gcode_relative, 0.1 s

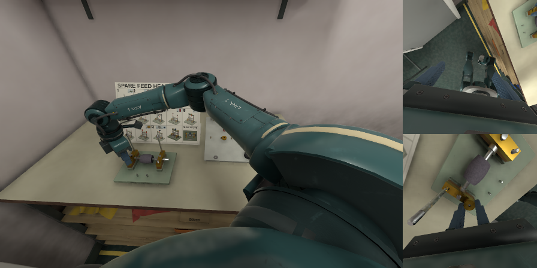R 540 -66 918, -1 1 -100, -99 -10 1, 24. L 305 177 1165, 0 0 -100, 0 -100 0, 110. Base. Head -42 40. Camera 93 -57 1331, 57 -51 -64, -67 -74 0

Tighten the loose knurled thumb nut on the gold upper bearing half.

T1 G91 G1 X0.5 Y-0.2 Z0.0 A0.0 B-0.1 C-6.8 S0.0
